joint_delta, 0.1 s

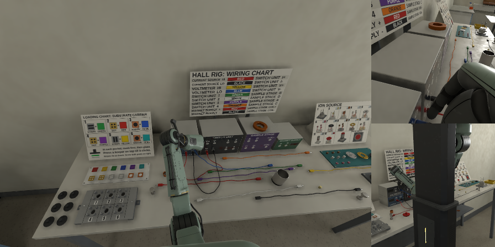R joints -99 28 90 -42 -95 99, 126 661 160, 2 49 -87, 100 -5 -1, 0, tips 19 44 147, 22 72 149, 8 54 75, -13 51 67. Torso joints 704. Base. Head 86 42. Camera 36 84 841, 5 74 -67, 100 -7 0

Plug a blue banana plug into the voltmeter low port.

R523485562520477420506t500494500i499504500m500499502r500499504 B500500500
